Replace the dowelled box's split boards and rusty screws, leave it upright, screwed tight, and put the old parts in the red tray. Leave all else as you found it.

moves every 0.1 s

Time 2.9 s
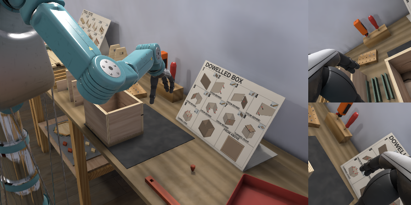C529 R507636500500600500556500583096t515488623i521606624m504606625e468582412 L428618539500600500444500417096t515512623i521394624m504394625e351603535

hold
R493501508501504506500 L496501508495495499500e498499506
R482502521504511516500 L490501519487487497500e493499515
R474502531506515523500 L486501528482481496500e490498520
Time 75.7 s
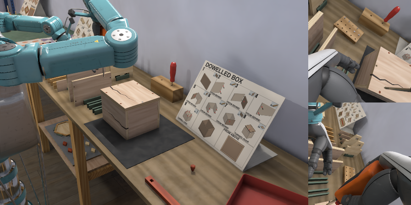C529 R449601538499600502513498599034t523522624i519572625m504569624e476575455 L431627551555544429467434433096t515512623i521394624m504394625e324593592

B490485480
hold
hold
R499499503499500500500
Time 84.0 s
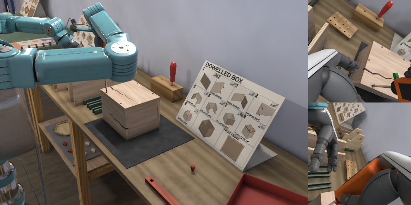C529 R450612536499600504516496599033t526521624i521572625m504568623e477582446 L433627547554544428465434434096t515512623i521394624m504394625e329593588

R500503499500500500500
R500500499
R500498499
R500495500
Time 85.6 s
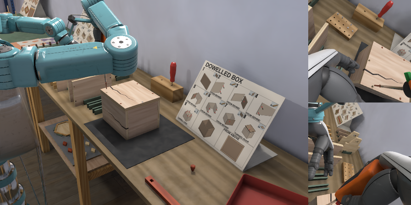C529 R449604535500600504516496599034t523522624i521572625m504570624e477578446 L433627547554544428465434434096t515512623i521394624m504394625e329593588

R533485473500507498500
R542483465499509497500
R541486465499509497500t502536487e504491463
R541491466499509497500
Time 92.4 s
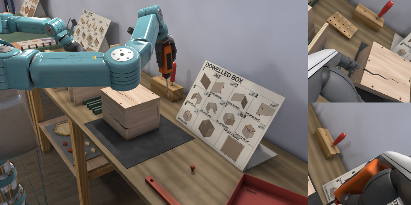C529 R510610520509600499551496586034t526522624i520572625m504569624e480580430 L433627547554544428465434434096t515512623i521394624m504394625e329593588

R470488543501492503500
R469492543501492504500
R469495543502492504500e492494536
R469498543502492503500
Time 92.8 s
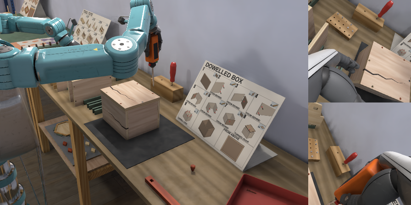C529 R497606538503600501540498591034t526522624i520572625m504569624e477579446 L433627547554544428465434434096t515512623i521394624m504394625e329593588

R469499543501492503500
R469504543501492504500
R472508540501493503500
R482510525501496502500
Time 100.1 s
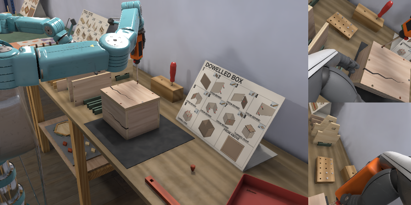C529 R482612558498600505529496596033t526522624i519572625m503568624e470582463 L433626547554544428465434434096t515512623i521394624m504394625e329593588

hold
hold
hold
hold
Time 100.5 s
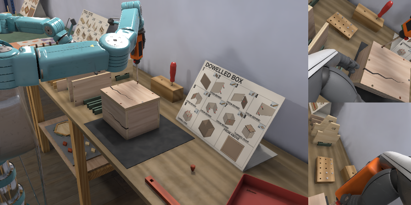C529 R482613558498600505529496596033t526522624i520572625m503568624e470582463 L433626547554544428465434434096t515512623i521394624m504394625e329593588

R502515499499500500500
R501507499
R501504499
R501502499500499500500
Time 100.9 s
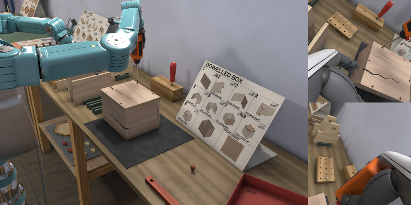C529 R482612558498600505529496596034t525522624i520572625m503569624e471582463 L433627547554544428465434434096t515512623i521394624m504394625e329593588

R501498499
R501494500
R500490500
R499486500500500499500
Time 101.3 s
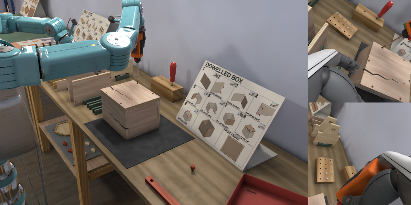C529 R482610558498600505528496596034t522522624i520572625m504570624e471581463 L433627547554544428465434434096t515512623i521394624m504394625e329593588

R499485500t499536486m501490496
R500486500
R500491500
Rt501536486
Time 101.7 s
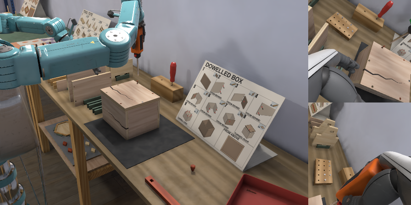C529 R482605558498600505528496596034t521522624i520572625m504571624e470579463 L433627547554544428465434434096t515512623i521394624m504394625e329593588

hold
hold
hold
hold
R501501499t501536487
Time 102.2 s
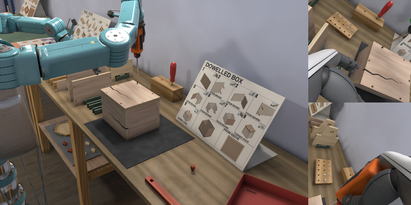C529 R482605558498600505528496596034t522522624i520572625m504570624e470579464 L433627547554544428465434434096t515512623i521394624m504394625e329593588

hold
hold
hold
R500505501499500501500t502536486
R500509501499500502500
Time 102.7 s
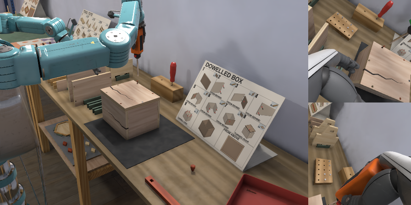C529 R482606558498600504528497596034t523522624i520572625m504570624e470579464 L433627547554544428465434434096t515512623i521394624m504394625e329593588

R500507501499500502500
R500501500500500501500
R499499500
hold
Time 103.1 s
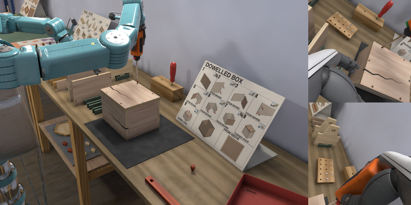C529 R482608558496600504528498596034t524522624i520572625m504570624e470580464 L433627547554544428465434434096t515512623i521394624m504394625e329593588

hold
R500503500
R500506500500500499500
R500508500
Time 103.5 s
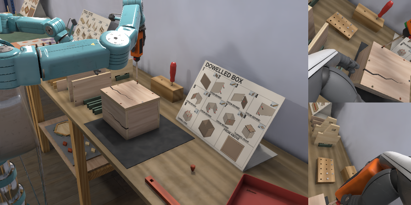C529 R482610558496600504528498596034t525522624i520572625m504570624e470581464 L433627547554544428465434434096t515512623i521394624m504394625e329593588

R500508500
R500508500
R500507500
R500506500
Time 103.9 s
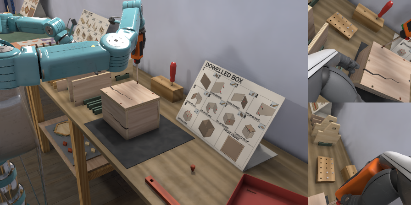C529 R482612558497600504528497596034t525522624i520572625m504570624e470582463 L433627547554544428465434434096t515512623i521394624m504394625e329593588

R500506500
hold
Rt501536486
hold
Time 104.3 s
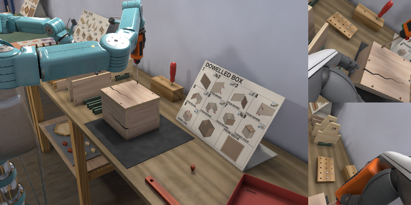C529 R482612558497600504528497596034t525522624i520572625m504570624e470582463 L433627547554544428465434434096t515512623i521394624m504394625e329593588

hold
R500507500
R500509500
R500512500
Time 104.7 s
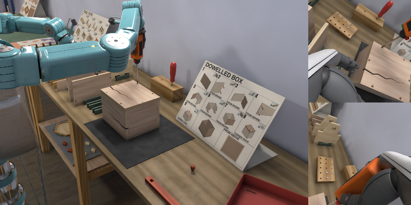C529 R482612558497600504528497596034t526522624i520572625m504569624e470583463 L433627547554544428465434434096t515512623i521394624m504394625e329593588

R500515500
R500516500
R501517500t494536487m500492498
R501518500
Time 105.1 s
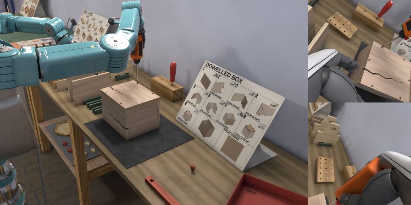C529 R482612558498600505528496596033t527522624i520572625m504569623e470583463 L433627547554544428465434434096t515512623i521394624m504394625e329593588

R501519500
hold
R502520499
hold
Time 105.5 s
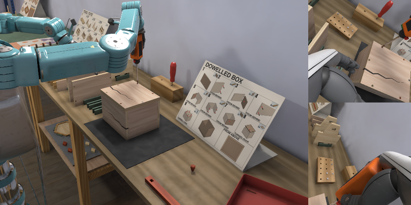C529 R482613559497600505528496596034t525522624i520572625m504569624e470583463 L433627547554544428465434434096t515512623i521394624m504394625e329593588

hold
hold
hold
hold
